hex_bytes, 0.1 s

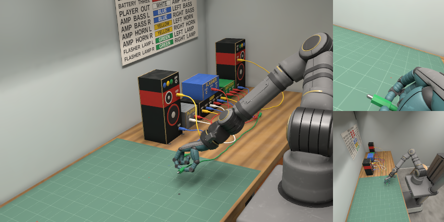R 3 617 1089, -35 85 -40, -78 -3 62, 3, tips 15 27 90, 16 48 92, 6 37 54. Base. Camera 664, -3 35 93, 100 7 0

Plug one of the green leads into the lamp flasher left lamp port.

800800800800800800FFF800800800800800800800800800800800800
